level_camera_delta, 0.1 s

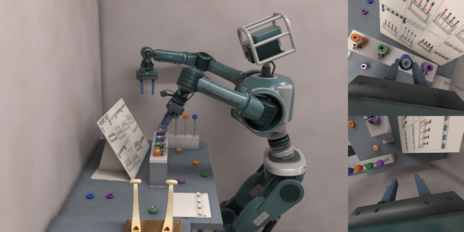R -131 477 1962, 1 100 -1, -100 1 1, 45. L -37 562 1679, -49 87 -8, -17 0 99, 34. Base. Camera 1525, 1 29 96, 100 -2 0

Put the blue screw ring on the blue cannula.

R500500500500500500500 L484514498500500500489 B500500500
